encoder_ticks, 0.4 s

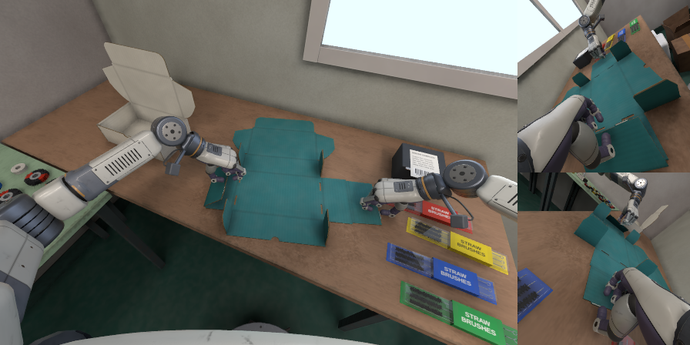R joints 47 73 -68 97 118 -51 -73, 464 -314 -4, 3 10 -99, 25 96 10, 11, tips 17 28 105, 18 63 106, 6 43 71, -10 40 63, -21 39 57. L joints 50 42 -56 95 92 -65 -47, 523 113 40, 1 -10 -99, -10 99 -10, 11, tips 18 -29 107, 17 -67 108, 6 -43 75, -10 -40 66, -22 -39 60. Torso joints 607. Base. Head 3 50. Camera 126 3 564, 64 3 -77, 5 -100 0
2586,2873,1270,3150,3393,1466,1219,11,17,28,105,18,63,106,6,43,71,-10,40,63,-21,39,57,2615,2529,1411,3132,3091,1312,1518,11,18,-29,107,17,-67,108,6,-43,75,-10,-40,66,-22,-39,60,607,0,0,2048,2081,2622

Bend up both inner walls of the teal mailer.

2582,2869,1269,3146,3396,1468,1214,10,17,29,106,17,64,107,6,43,69,-10,40,61,-21,40,55,2652,2575,1448,3156,3139,1252,1525,14,18,-26,108,17,-67,108,6,-43,75,-10,-40,65,-21,-39,59,607,0,0,2048,2083,2621
